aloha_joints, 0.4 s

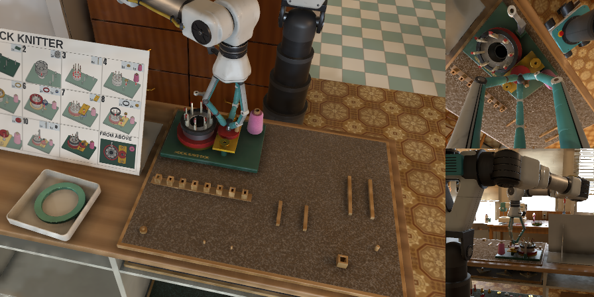R joints 79 46 -85 109 -100 89 132, 448 -127 896, 0 0 -100, -35 94 0, 11, tips 0 -11 198, 12 7 200, -9 6 199. Torso joints 372. Base. Camera 1184 8 1583, -68 -13 -72, -23 97 4
[1.375, 0.801, -1.478, 1.902, -1.742, 1.555, 2.309, 0.06, 0.000, -0.011, 0.198, 0.012, 0.007, 0.200, -0.009, 0.006, 0.199, 0.372, 0.000, 0.000, 0.000]

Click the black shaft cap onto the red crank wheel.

[1.362, 0.799, -1.483, 1.897, -1.756, 1.543, 2.306, 0.00, 0.000, 0.002, 0.193, -0.008, -0.003, 0.191, 0.008, -0.003, 0.192, 0.372, 0.000, 0.000, 0.000]
